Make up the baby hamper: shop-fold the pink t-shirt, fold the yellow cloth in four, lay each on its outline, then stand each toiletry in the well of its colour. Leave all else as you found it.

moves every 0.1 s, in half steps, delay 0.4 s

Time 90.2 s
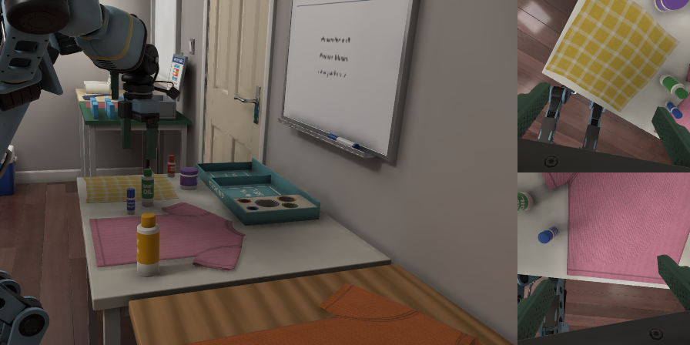C515 R433566525501600500567499426110e407486457 L400549608499600500568501426110e342506658

hold
B500499499
B500496498
B500493496
B500489494
B500485491
B500481489
B500478487
B500475486
B500472484
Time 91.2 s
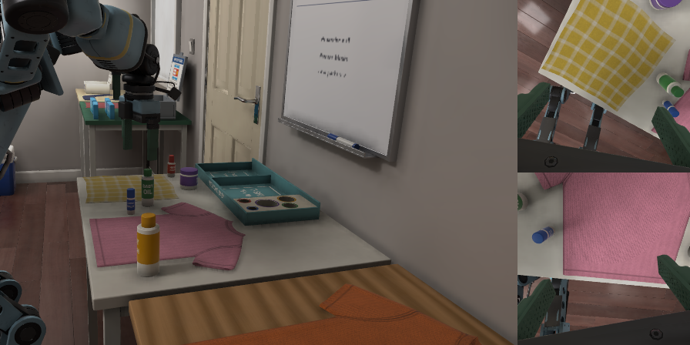C515 R434566521501600500566499425110e408486453 L403549605499600500567501426110e345506655

B499469482
B499467481
B499465480
B500464479
B500463478
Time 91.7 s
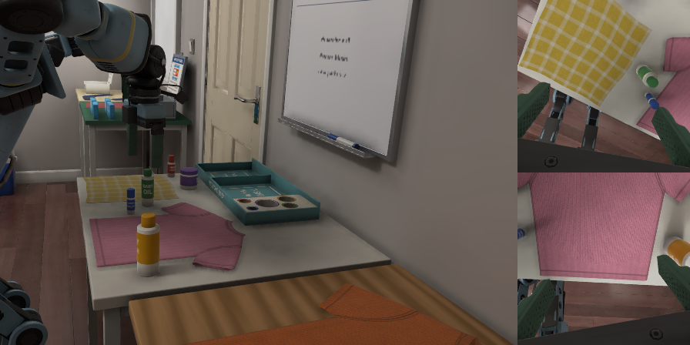C515 R441566506501600500563499422110e411486439 L413549592499600500563501422110e359506644

B499462478
B499461478
B499461477
B500461477
B500462478
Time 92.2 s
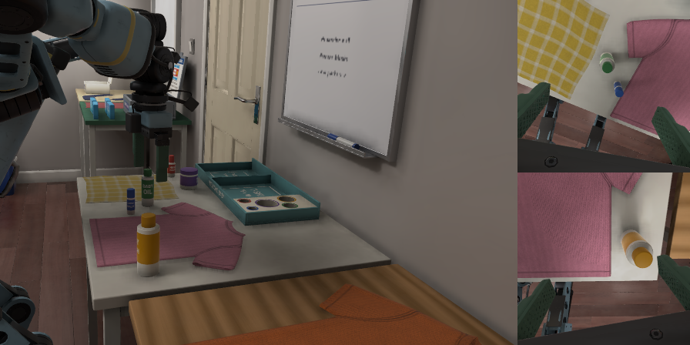C515 R449566482501600500556499417110e414486418 L429549569499600500557501418110e378506626

B499463479
B499464479
B499465480
B500468481
B500470483
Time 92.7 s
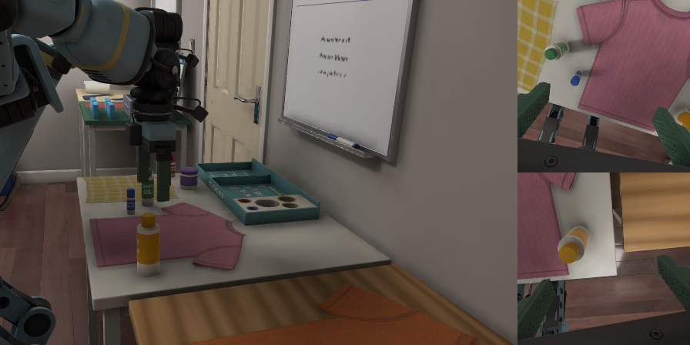C515 R456566457501600500550499413110e416486393 L442549545499600501550501414110e398506604

B500473484
B500476486
B500479488
B500482490
B500485491
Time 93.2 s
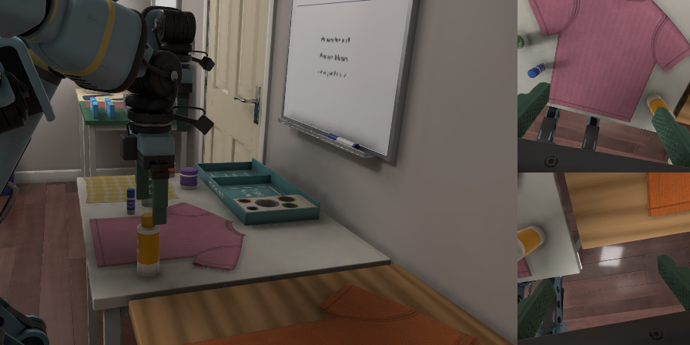C515 R460567432501600500543499410110e416486372 L453549521499600501544501410110e413506583

B500489493
B500493496
hold
hold
hold
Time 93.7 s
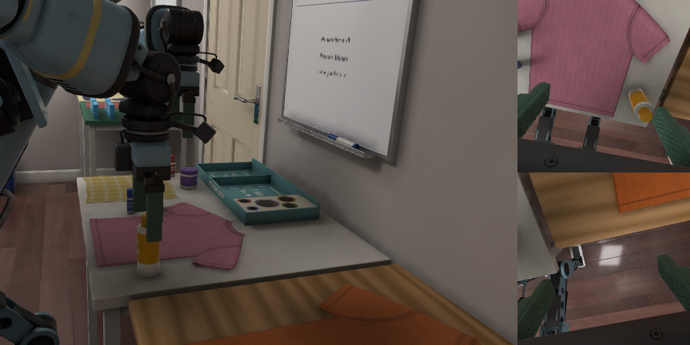C515 R463566415501600500539499408110e416486359 L460549505499600501539501408110e422506571

hold
hold
R503502508500500500493 L495504498500500500493
R504504518500500500486 L490508495500500500486
R509506531 L482514491
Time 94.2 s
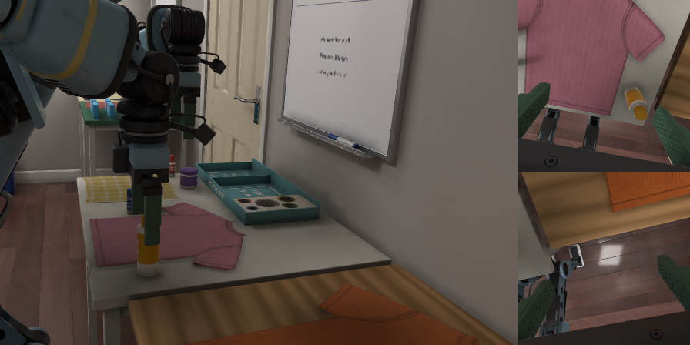C515 R463566413501600500538499408110e415486357 L461549503499600501539501408110e423506569

R513510544500500500493 L475520488500500500493
R515512556 L465528485
R519516566501500502494 L459534480500500500494
R522518575 L454538478
R522520581502500499493 L452540477498500501493
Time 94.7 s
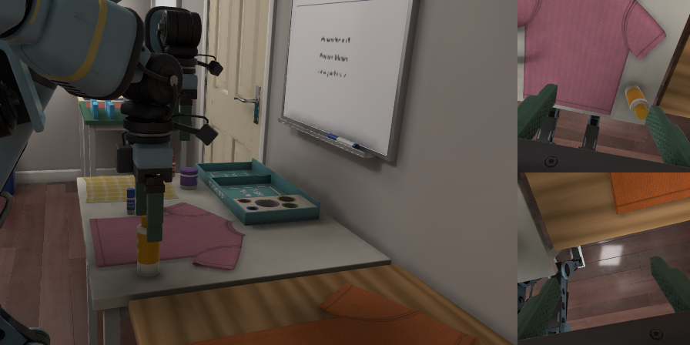C515 R464567416501600499538499408096e420487359 L458551501499600501539501408096e423507569

R523520585 L451542475
R524522587502500499493 L449546475500502500493
R524524587e569500584 L451548475
R523526585501500502493e571530564 L453546474500500500493
R523526577e565542554 L455546475
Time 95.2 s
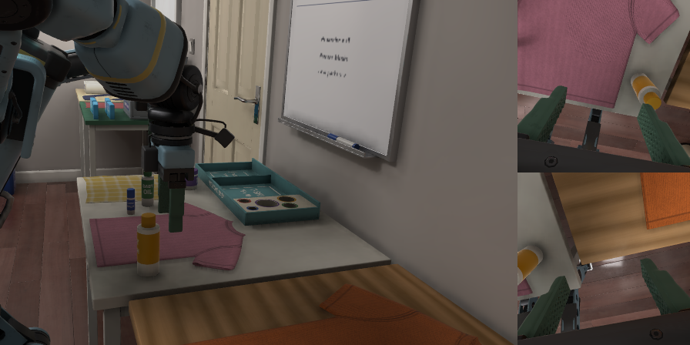C515 R469571434500600499538499408076e439483372 L447560496500600500539500408076e424510570

R522526569502500499493e554542551 L460546478500500500493
R519524561e545540544 L468542481
R514524552502500499497e537538538 L473540484498500501497
R513526542e530536532 L480538486
R512530536500500500496e529538528 L487540486500500500496
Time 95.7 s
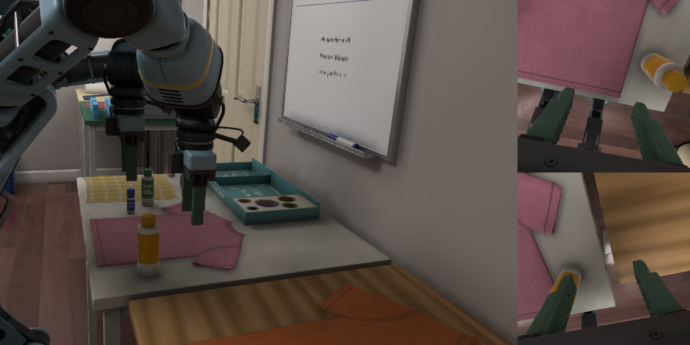C515 R475578457499600499538499408062e458486393 L434572489500600500538500408062e426516566

R512532534e528542526 L488542483
R512536534502500499497e526546525 L490544482500500500497
R509542533e524548526 L492546484
R509542531500500500497e522546526 L492544484500500500497
R510538528e519546525 L492542484
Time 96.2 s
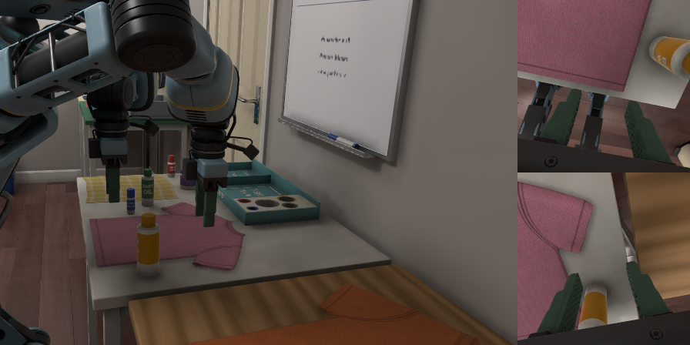C515 R479584470500600500538500408048e468496403 L428582486500600500538500408048e428521562

R509536525500500500496e517550517 L492540484500500500496
R505534521 L495534485
R506528517502500499497 L498528488500500500497
R504520511 L497520492
R502514506 L498514494
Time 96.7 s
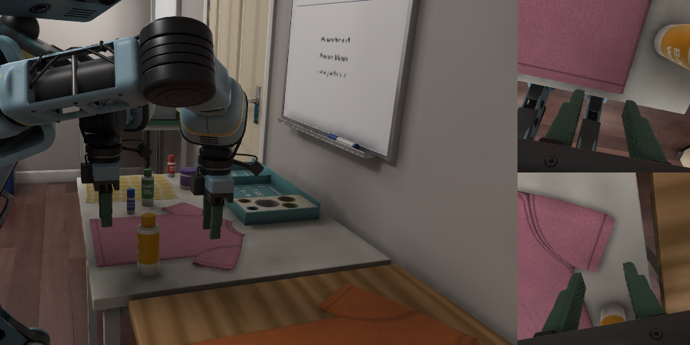C515 R482595479500600500538500408042e474508410 L425595481500600500538500408042e429527557

R501506504
hold
hold
hold
hold
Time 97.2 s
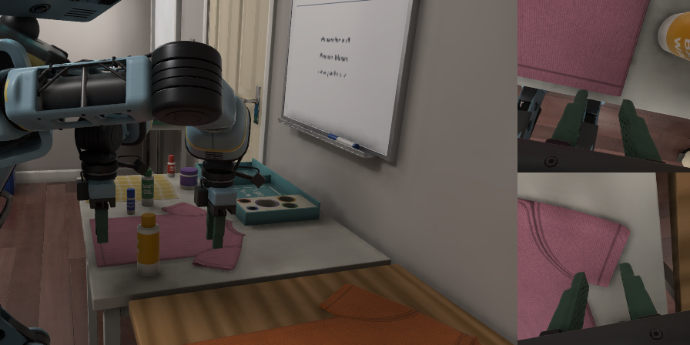C515 R484602483500600500538500408035e476514414 L424602478500600500538500408035e430531553

R500504500 L500504500
R500508500 L500510500
R499516503 L500516500
R499520503 L501520502
R499524503 L499524503
R501524502e503518509 L500524500498500501500
R499524503e504524505 L500524500
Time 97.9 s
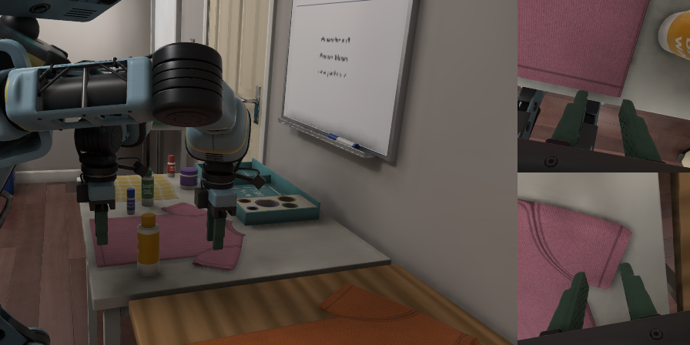C515 R484603483500600500538500408035e476514414 L424603477500600500538500408035e430532553

R499520503499500498500e503522503 L501522502
R501516502e503520501 L499516503
R501510502 L500510500
hold
hold
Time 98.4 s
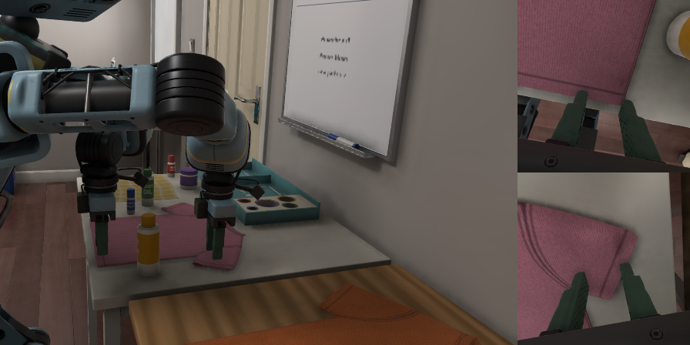C515 R484609484500600500538500408035e477519416 L424609478500600500538500408035e430536553

R500500500
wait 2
R500502500 L500502500
R500506500 L500506500
R500508500 L500506500
R500506500 L500506500
R500506500 L500506500
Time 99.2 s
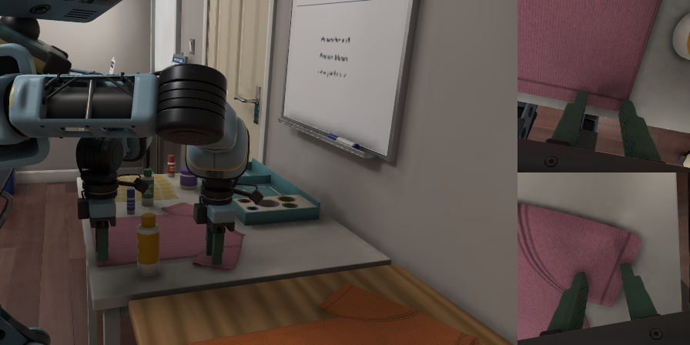C515 R484612484501600500538500408035e478521416 L424612478500600500538500408035e430537553

R500506500 L500506500
R500506500 L500504500
R500508500 L500504500
L500506500
L500506500
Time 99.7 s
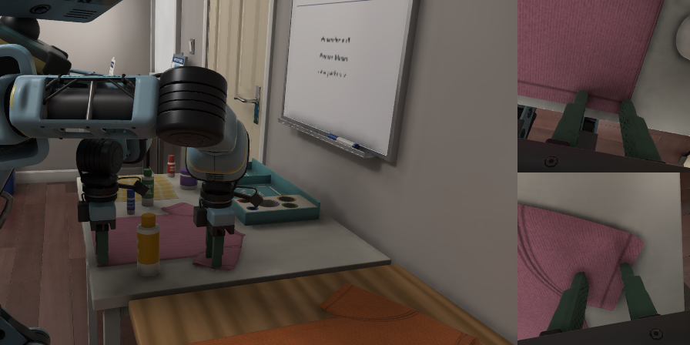C515 R483613484501600500538500408035e478522417 L424613478500600500538500408035e429538553

R500506500 L501506502
L501506502
L500506500
hold
hold
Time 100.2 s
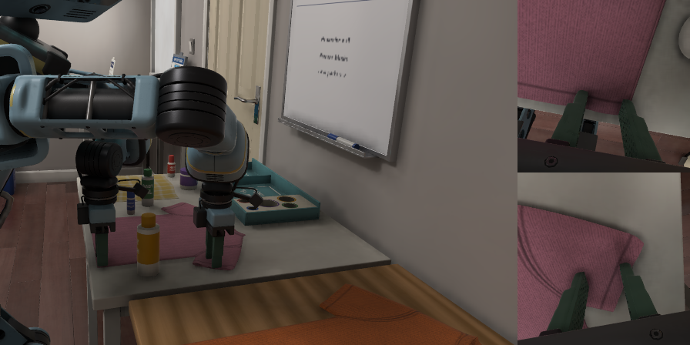C515 R484614484501600500538499408035e478522417 L424615478500600500538500408035e429539553

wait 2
R500506500501500502495 L501506502500500500495
R499506503
R499506503500500500497 L499504504500500500496
R499506503 L500504506
R499506503500500500496 L500506506500500500497
R498506505 L498506507
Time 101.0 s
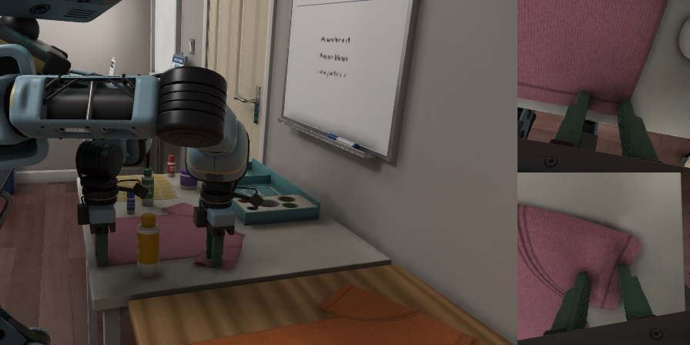C515 R484614484501600500538499408030e478522417 L424615478500600500538500408031e429539553

R498506505501500502497 L498506507500500500496
R498506505
R497506503500500500496 L499504504500500500497
R497506503 L498506507
R497506503501500502496 L498506507500500500496
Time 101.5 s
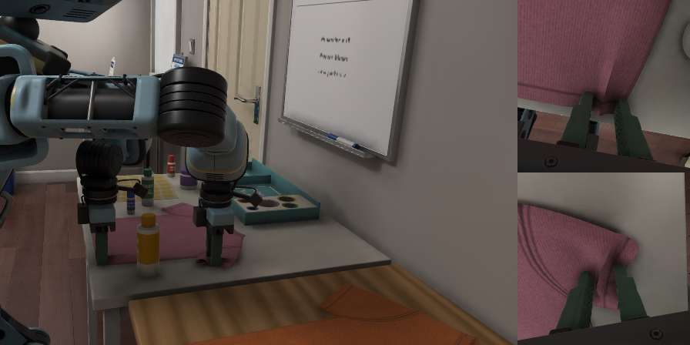C515 R483614485501600499538499407021e478522418 L424615479500600500538500407020e429539554

R497506503
R499506503500500500497 L499506504500500500497
R499506504 L498506507
R498506505501500502497 L498506507500500500497
L498506507
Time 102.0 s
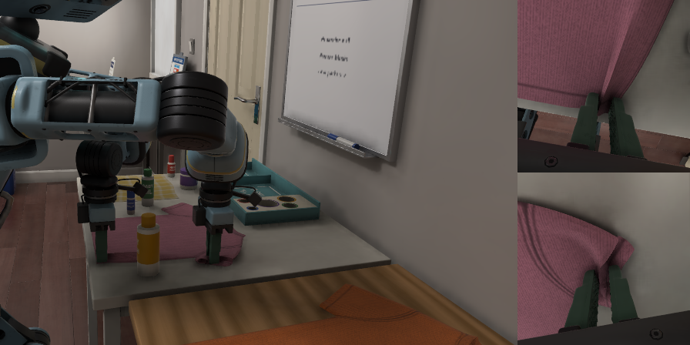C515 R483614486500600499538499407013e478524418 L423615480500600499538500407013e429539555

R499506503500500500497 L500506506502500499497
R497506503 L498504507
R497506503 L498506505500500500500
L499506504
hold
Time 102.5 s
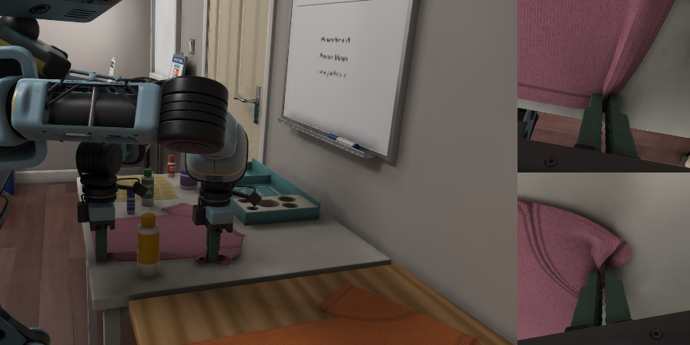C515 R482614487500600499538499407003e478525418 L423615481500600499538499407004e429539556

hold
hold
R500508500
hold
R500506500
hold
hold
Re499528485
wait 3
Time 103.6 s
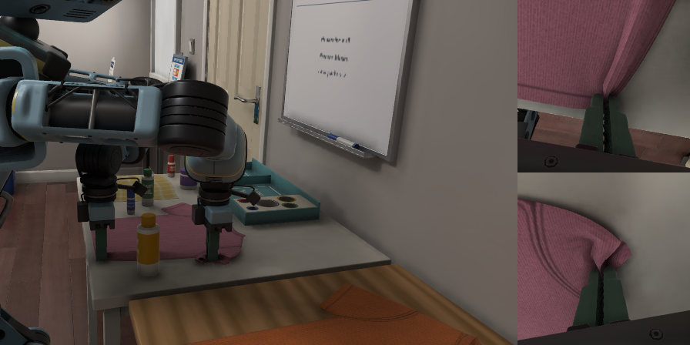C515 R482614488501600499538499407003e478526419 L423615481500600499538499407004e429539556

hold
R499506498501500502510
R501504497501500502514
R502504495
R504502492500500500509
R503500490
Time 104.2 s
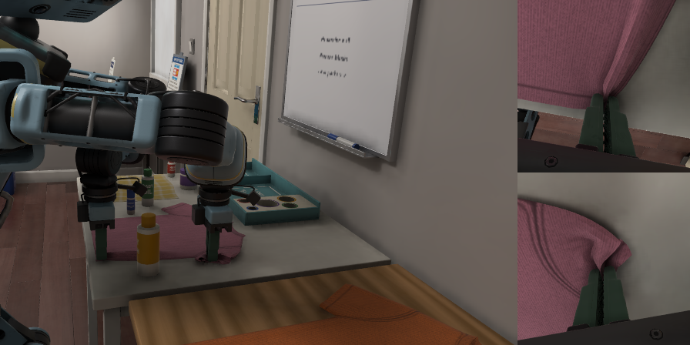C515 R482614488501600499538499407003e478530417 L423615481500600499538499407004e429539556

R503496490500500500509
R505494490
R505492490
R503486490501500502500
R502476489
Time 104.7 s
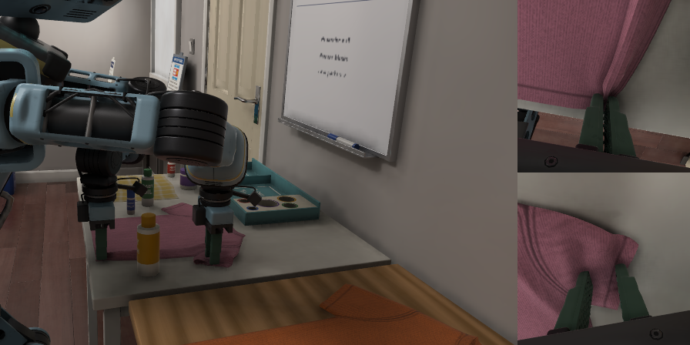C515 R482614487500600500538500407026e478530416 L423615481500600499538499407004e429539556

R504464486
R503456484
R502450482
R504448480
R503446478
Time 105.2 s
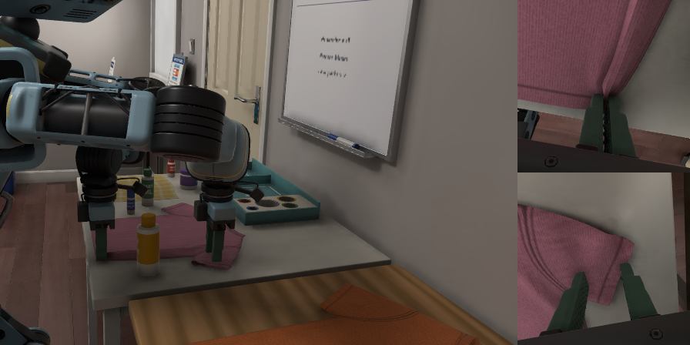C515 R483609483499600500538501407035e477527412 L423615481500600499538499407004e429539556

R503448473500498500500e489480468
R501450466e486484460
R499452456e483486451
R497450444
R497448436
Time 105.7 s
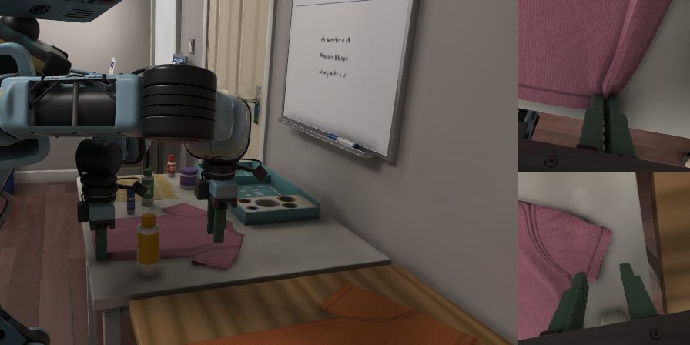C515 R484597479500600500538501407035e475520405 L423615481500600499538499407004e429539556

R495448430
R493448426
R493454432
R494462441
R495472455
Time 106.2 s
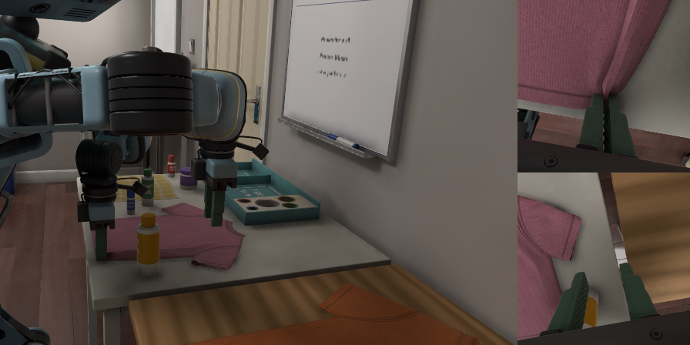C515 R484583466500600501538501408035e469515391 L423615481500600499538499407004e429538556

R496482472
R499492485
hold
hold
hold
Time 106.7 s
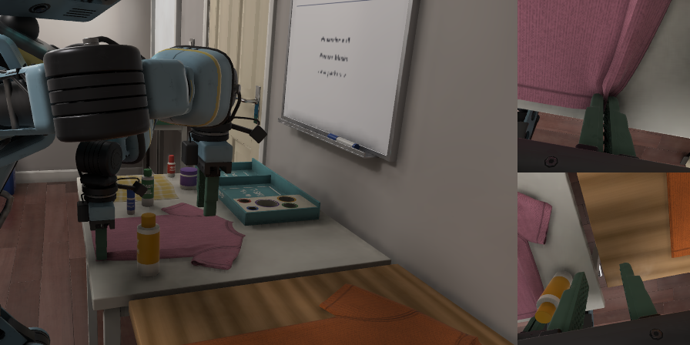C515 R481571448499600501538501408035e459514375 L423615481500600499538499407004e429538556

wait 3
R501500497499502498500
R504500492499504498500
R507498489499504498500
R507498485499506498500
R508498480497506499500
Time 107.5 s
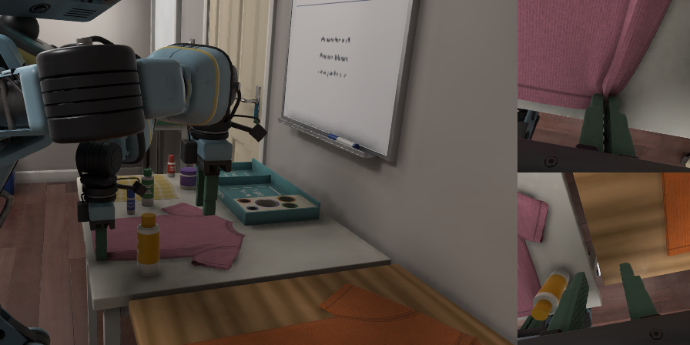C515 R481570447499600500538501408035e458514373 L423615481500600499538499407004e429538556

R509498478497508499500e487494486
R510496475499510498500e484492484
R511496471499512498500e481492481
R512496466499512498500e481498481
R513498464499514498500e478498480
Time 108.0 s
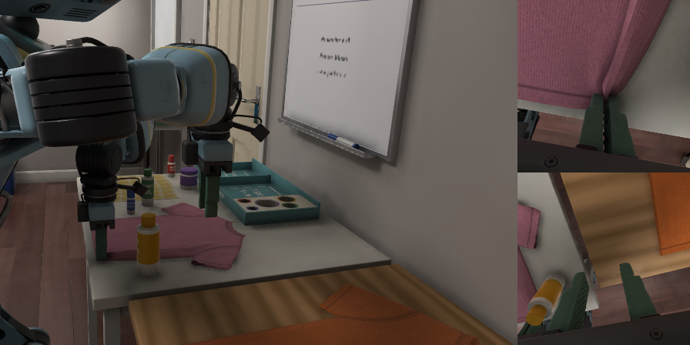C515 R483570443501600499533499406035e456514371 L423615481500600499538499407004e429538556

R512498462499514498500e478502478
R511498460500516500500e474502475
R509498459500516500500e476502479
R509500459502516499500e472508476
R507504459504518499500e470510474
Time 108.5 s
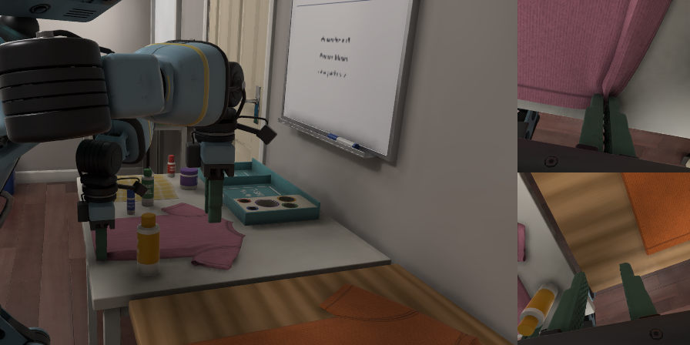C515 R486569436503600499524498403035e451513366 L423615481500600499538500407004e429539556

R505506460504518501500e470514474
R503508461505518502500e474516479
R502512463505518502500e473526478
R500514468507516502500e474526481
R497518473508516504500e477532483
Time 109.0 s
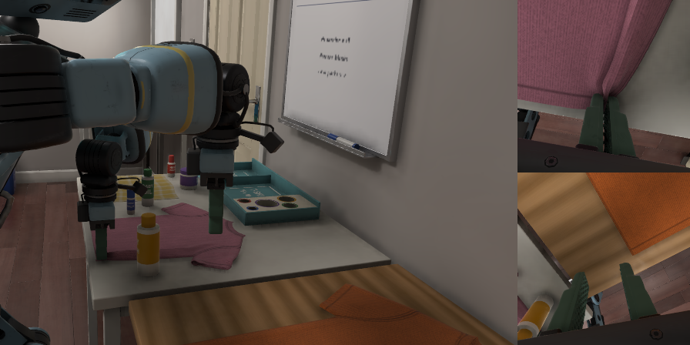C515 R488569423503600501507500400035e444515360 L423615481500600499538500407004e429539556

R499520479510514505500e478536486
R497524486510514505500e483542489
R496526495510512505500
R496528501513510506500e487542494
R497530510513508508500e493548498 Le499506498
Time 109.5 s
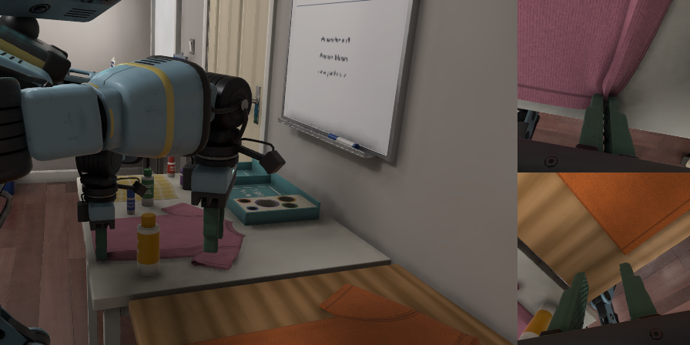C515 R488572415501600506492506400035e437521354 L423615481500600499538499407004e429538556

R496530518513506508500e501552504
R496534531515504507500e508556510
R497536539515502507500e511556513
R498526543513500508500e517550517
R497524552513496506500e523546524
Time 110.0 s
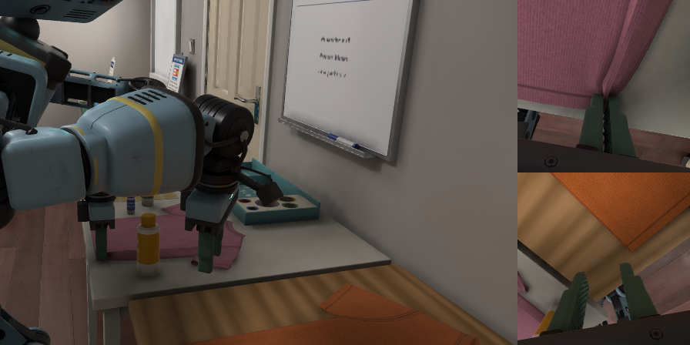C515 R487579414497598518481517403035e433532352 L423615481500600500538500407004e429539556

R497520558511494507500e526542527
R498518562510492505500e533538533
R498514566510490505500e535534534
R497510571508488504500e538528537
R495504572507486502500e542518542
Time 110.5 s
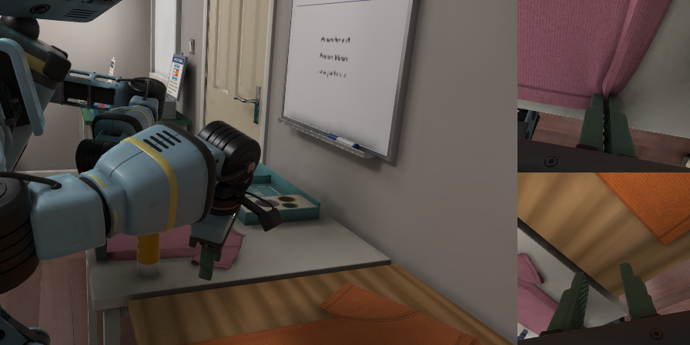C515 R486588426490595530480528406035e437546355 L423615481500600499538500407004e429539556

R495502572504484501500e542514542
R493500572503484501500e543510544
R493496570502484499500e544504546
R493492566499484498500e544496546
R493492564497484497500e544488546
